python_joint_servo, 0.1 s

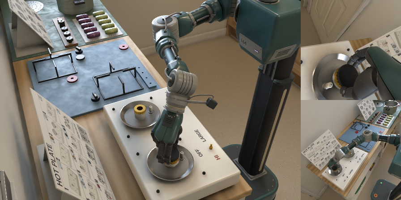R joints 85 -4 -87 71 60 -63 44, 578 256 991, 0 0 -100, 80 60 0, 52, tips 15 13 124, 24 79 125, 6 80 125, -10 43 56, -22 42 51. Torso joints 712. Base. Camera 906 834 1767, -32 -69 -65, -90 43 -2
arm.servo_j([1.483, -0.071, -1.526, 1.236, 1.041, -1.096, 0.761])
arm.gripper.move(0.052)
arm.move_thumb(0.015, 0.013, 0.124)
arm.move_index(0.024, 0.079, 0.125)
arm.move_middle(0.006, 0.080, 0.125)
arm.move_ring(-0.010, 0.043, 0.056)
arm.move_little(-0.022, 0.042, 0.051)
torso.move(0.712)
base.move(0.000, 0.000, 0.000)

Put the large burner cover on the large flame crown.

arm.servo_j([1.478, -0.071, -1.527, 1.235, 1.037, -1.093, 0.761])
arm.gripper.move(0.037)
arm.move_thumb(0.016, 0.027, 0.123)
arm.move_index(0.023, 0.072, 0.124)
arm.move_middle(0.006, 0.073, 0.123)
arm.move_ring(-0.011, 0.043, 0.055)
arm.move_little(-0.021, 0.041, 0.051)
